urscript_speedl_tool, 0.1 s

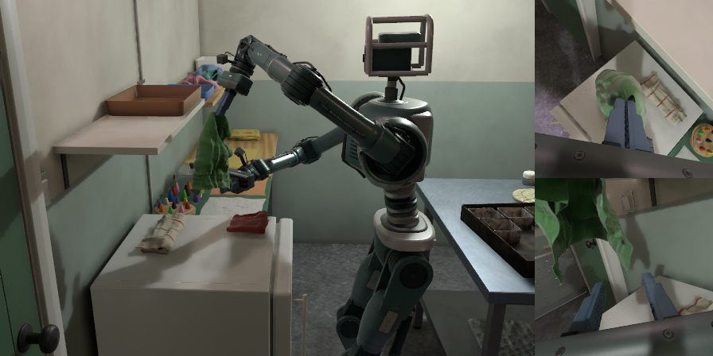R -160 554 1555, -63 4 -77, -77 0 63, 48. L -138 303 1507, -45 85 -28, -54 -1 84, 2. Base. Camera 773, 0 32 95, 100 0 0

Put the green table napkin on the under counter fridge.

speedl(in_tool([0.004, 0.013, 0.093, 0.19, 0.05, -0.02]), a=5) # right
rq_move(147) # right
speedl(in_tool([0.000, 0.000, 0.000, 0.00, 0.00, 0.00]), a=5) # left
rq_move(255) # left
set_base([0.000, 0.000, 0.00])
